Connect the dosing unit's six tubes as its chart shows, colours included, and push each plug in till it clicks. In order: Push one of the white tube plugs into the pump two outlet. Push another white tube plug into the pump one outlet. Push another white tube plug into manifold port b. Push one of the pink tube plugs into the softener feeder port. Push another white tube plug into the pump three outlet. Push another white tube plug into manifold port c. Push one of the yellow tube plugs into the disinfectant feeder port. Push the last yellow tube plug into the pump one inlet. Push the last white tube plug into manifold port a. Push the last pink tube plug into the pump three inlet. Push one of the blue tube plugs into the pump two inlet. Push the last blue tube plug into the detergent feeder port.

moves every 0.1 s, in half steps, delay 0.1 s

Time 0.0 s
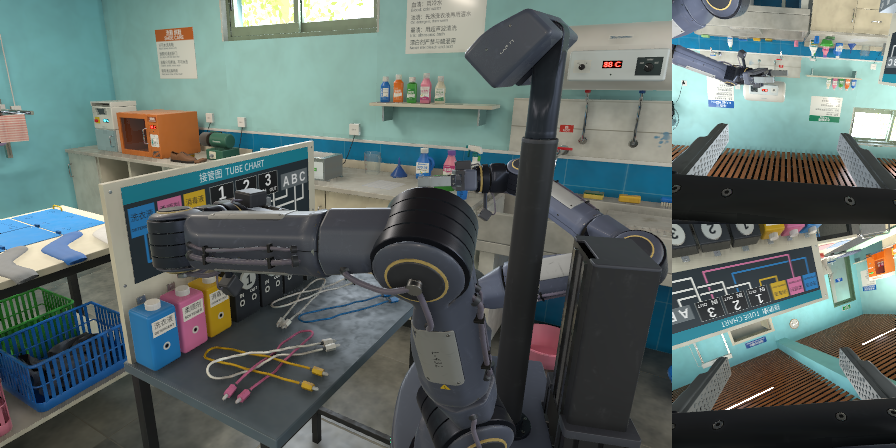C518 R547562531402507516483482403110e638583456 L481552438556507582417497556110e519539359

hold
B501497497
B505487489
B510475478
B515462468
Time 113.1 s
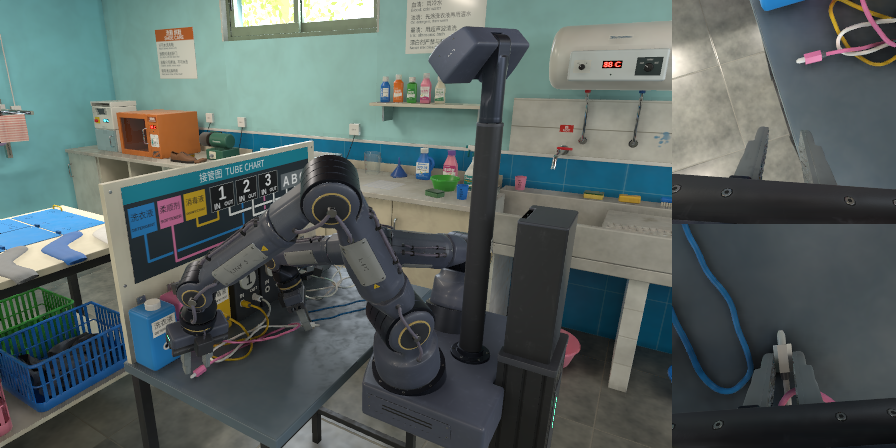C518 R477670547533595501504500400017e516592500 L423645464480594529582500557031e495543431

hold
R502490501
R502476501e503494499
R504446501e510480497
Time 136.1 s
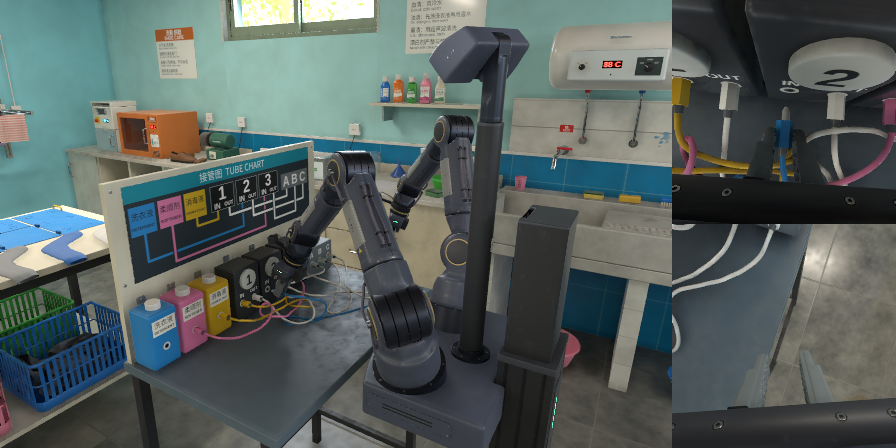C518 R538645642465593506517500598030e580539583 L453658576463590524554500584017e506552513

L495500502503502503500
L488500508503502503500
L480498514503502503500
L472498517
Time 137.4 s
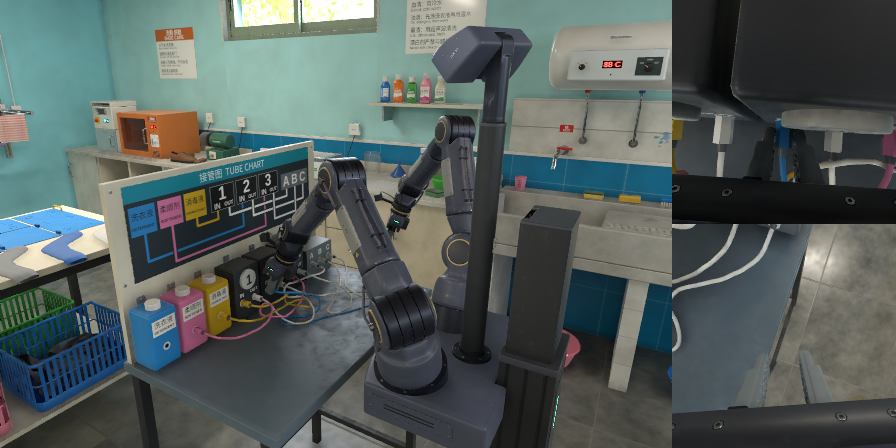C518 R539645642465593506517500598030e580539583 L447658581463590524555500584017e500556515

L497500501
L501500496
L503500497
hold
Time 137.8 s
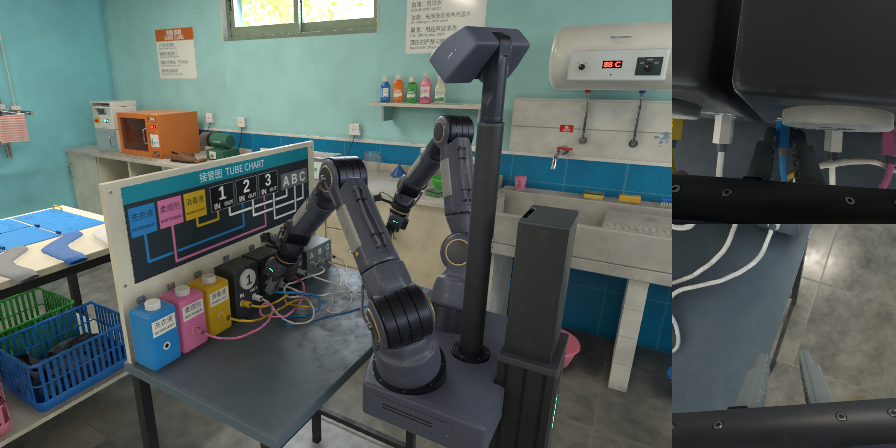C518 R538645642465593506517500598030e579539583 L447658581462589525555500584017e501555515

hold
L503498497502502501510
hold
hold
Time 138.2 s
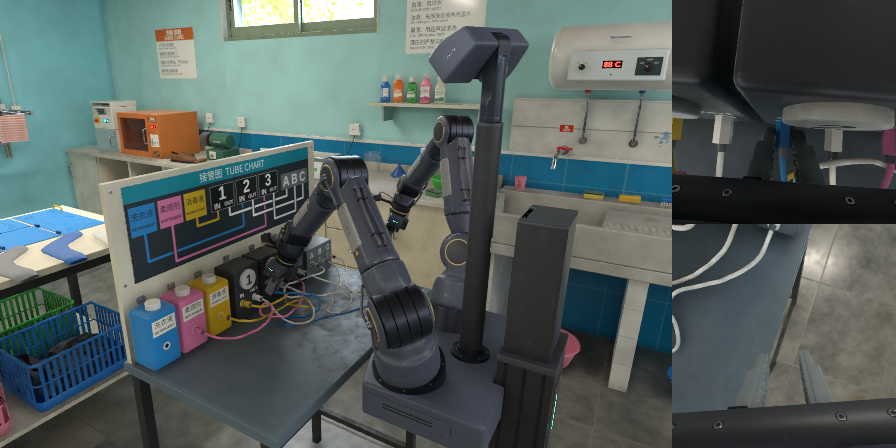C518 R538645642465593506517500598030e580539583 L447658581461588526555499583017e502555515

hold
hold
hold
L501494496
L505484493
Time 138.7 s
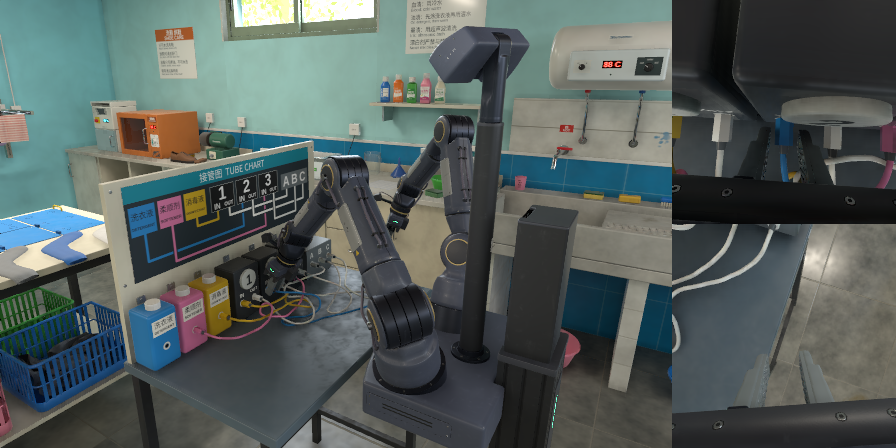C518 R538645642465593506517500598030e580539583 L447658580461588527556499583027e502555515

L513468490
L521450485
L534448485500510500503
L542462491498524499500
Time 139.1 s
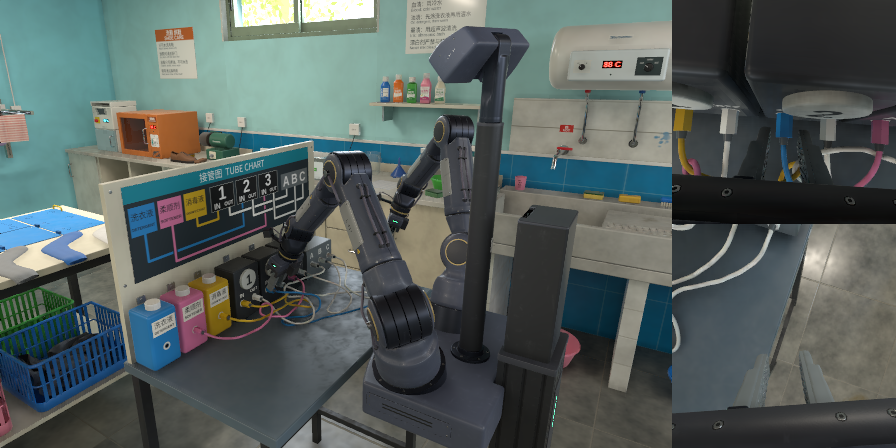C518 R538645642465593506517500598030e580539583 L450652579461588527556499583027e504551511

L557482496498540499500
L573494500498558499500
L584498500498568499500
L587500502496572499500
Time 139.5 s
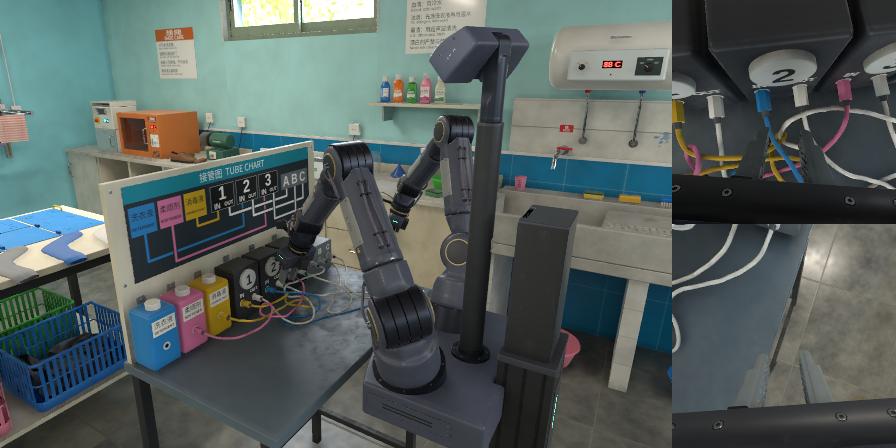C518 R538645642465593506517500598030e580539583 L461648578470589535576500565030e503545502

L592500501497574497500
L591500499497574497500
L591498497496574499500
L591498497496574499500
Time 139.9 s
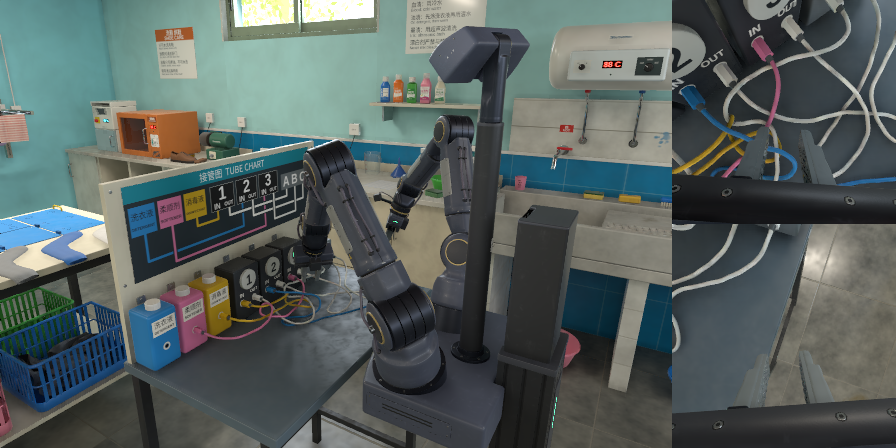C518 R538645642465593506517500598030e580539583 L479648579491590543598500519030e492545493

L591500497496574499500
L592500495498576499500
L590500494497574501500
L590500494497574501500
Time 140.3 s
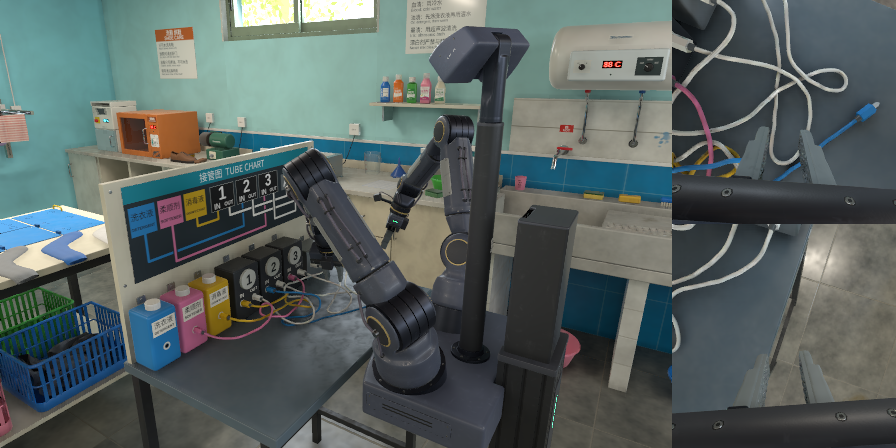C518 R538645642465593506517500598030e580539583 L498648579514591540594500467030e483550491

L586500495497572501500
L583504491497570501500
L572512492499560502500
L554526493499546502500
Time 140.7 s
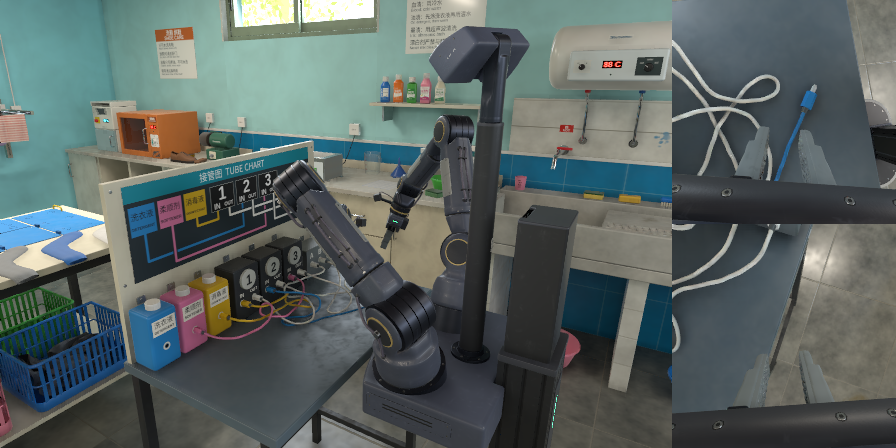C518 R538645642465593506517500598030e580539583 L516648578530592526565500424030e478557497

L532530495500528500500
L515524495500514500500
L505514498
hold
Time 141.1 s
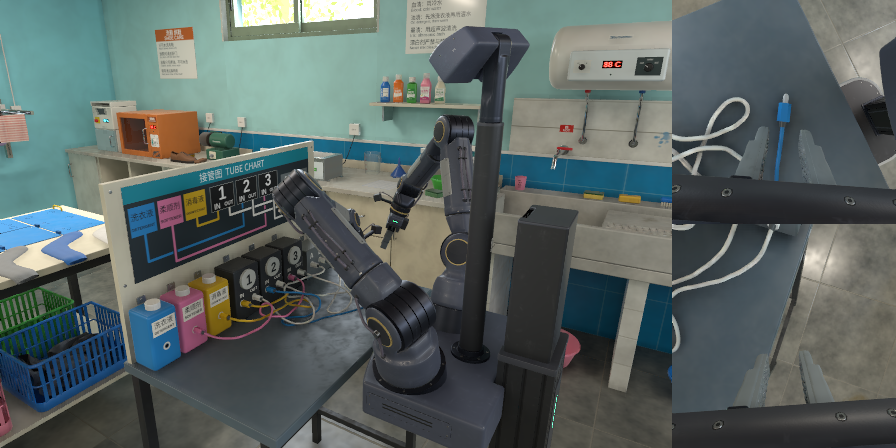C518 R538645642465593506517500598030e580539583 L524653577535592518545500411030e477563503

L501500498
hold
hold
L503504499
L506512500501502498500
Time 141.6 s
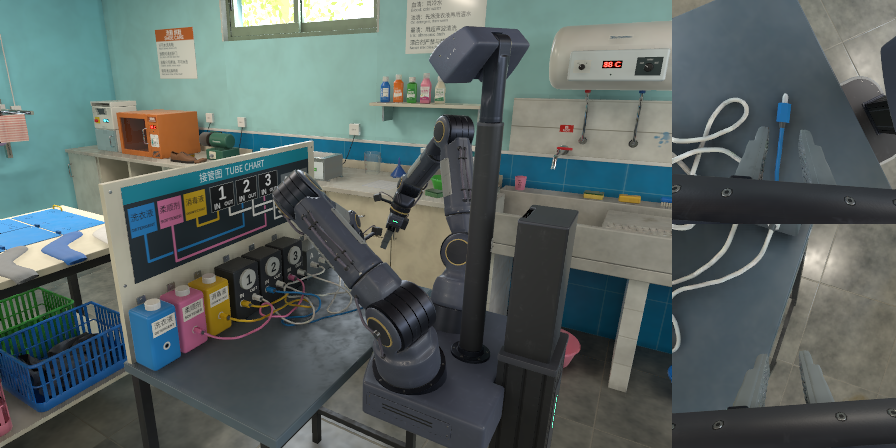C518 R538645642465593506517500598030e580539583 L524654577534592518545500411030e477563503

L513532505501504498500
L518550509501504498500
L522562509
L519560507
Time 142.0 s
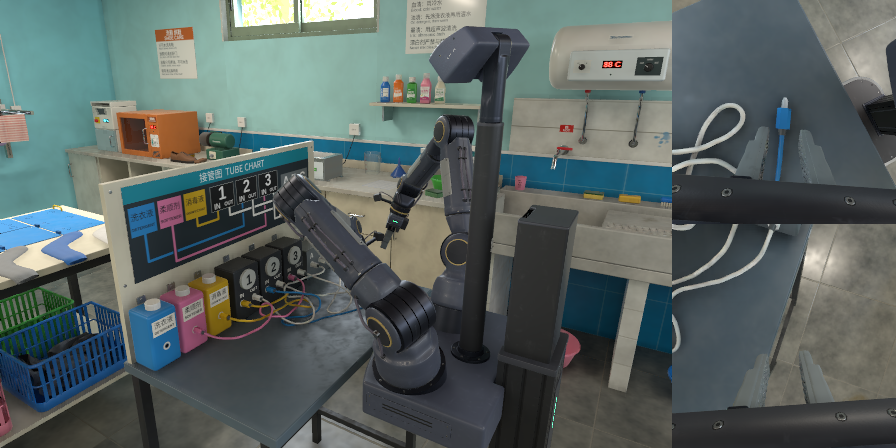C518 R538645642465593506517500598030e580539583 L526660579536592517543500410030e476567507

L514540503
L508522501500500500470
L503508499
hold
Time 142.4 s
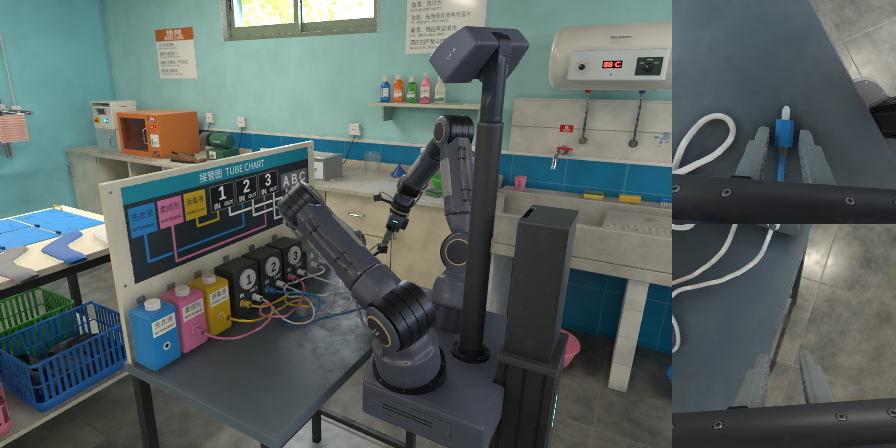C518 R538645642465593506517500598030e580539583 L529670580536592517543500410030e478572513

hold
hold
L501500496500500500500
L501498496
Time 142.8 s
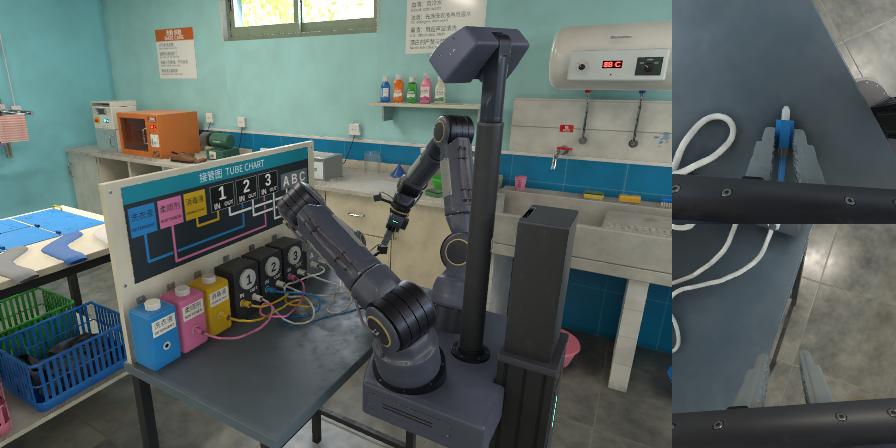C518 R538645642465593506517500598030e580539583 L529670580536592517543500410017e478572513

L501490496
L501476496
L501446498
L498420495500498500500e499466465
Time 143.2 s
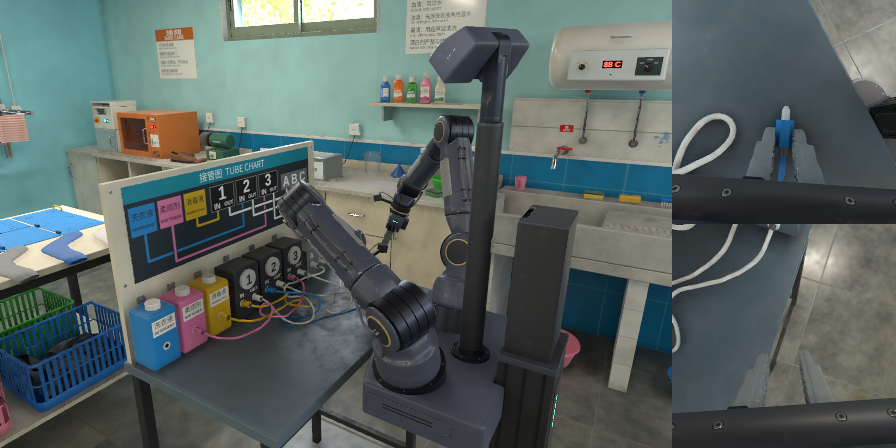C518 R538645642465593506517500598030e580539583 L529668580536592517543500410017e478571512

L488410482500490500500
L473420464500480500500
L452446441500466500500
L434472421500454500500
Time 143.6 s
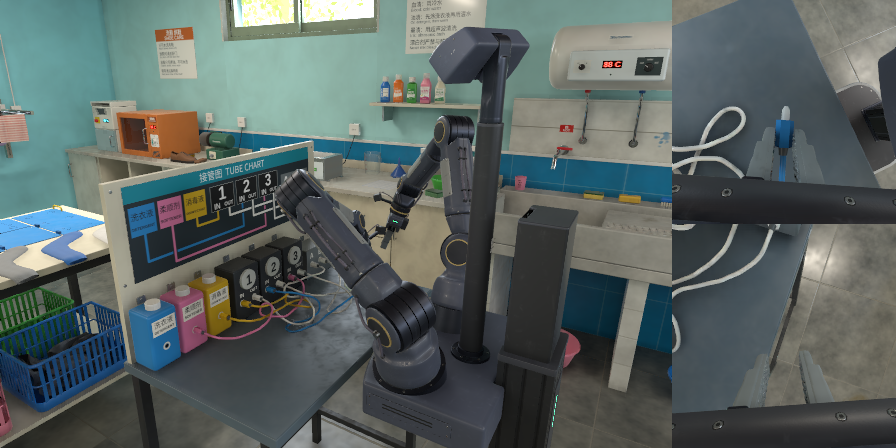C518 R538645642465593506517500598030e580539583 L526652577534592520549500413017e478561502

L425492411500450500500
L422498408500448500500
L418500406498446499500
L417500405498444499500
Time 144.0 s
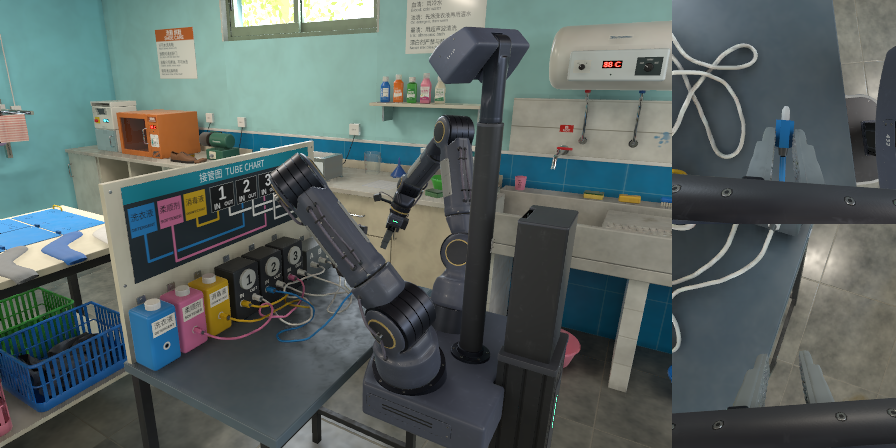C518 R538645642465593506517500598030e580539583 L512649560526592531576500435017e479549480

L408500411497446501500
L400500416499446502500
L395498423500446500500
L389498422500444500500
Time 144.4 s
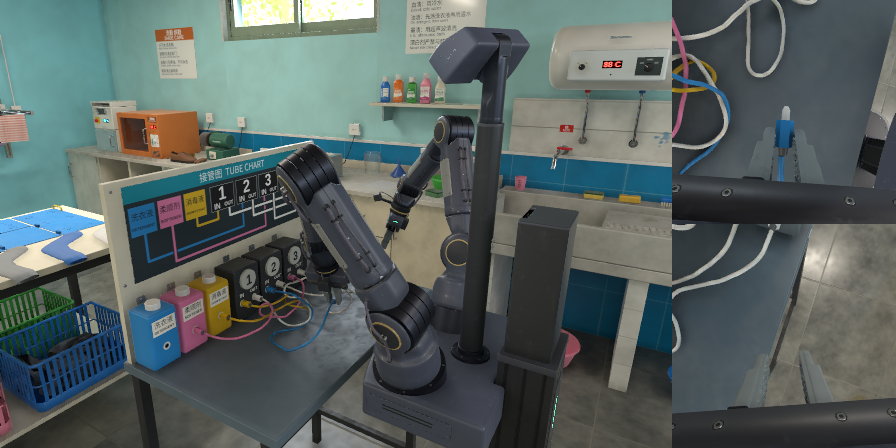C518 R538645642465593506517500598030e580539583 L493649542512592538595500469017e485543461

L385500425497446501500
L379500425497444501500
L375498430499446502500
L369498434499446502500
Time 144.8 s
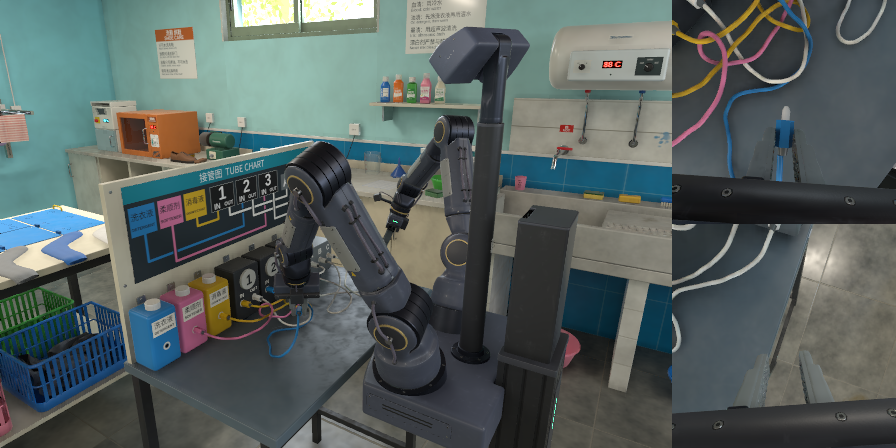C518 R538645642465593506517500598030e580539583 L469649526497592539600499509017e490540450

L361498437499446502500
L359500439498444499500
L357500438498444499500
L361500439499446502500
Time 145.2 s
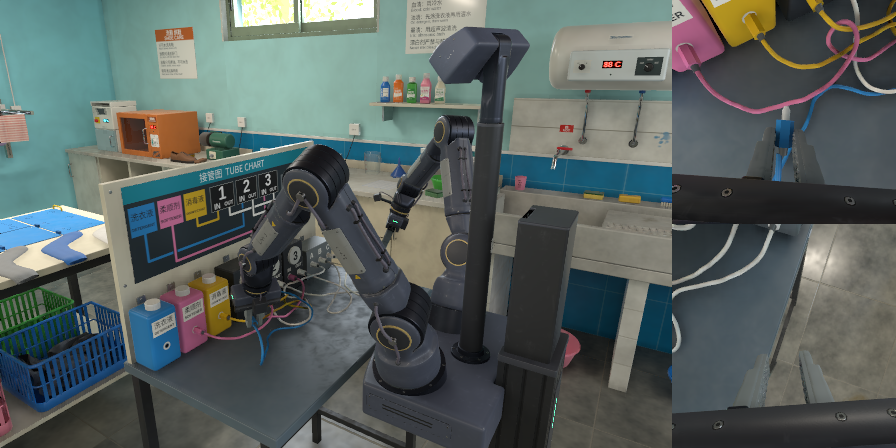C518 R538645642465593506517500598030e580539583 L441649513482592535589499546017e488542448

L362506442499446502500
L373516446499450502500
L395532455499460502500
L429544468499472502500
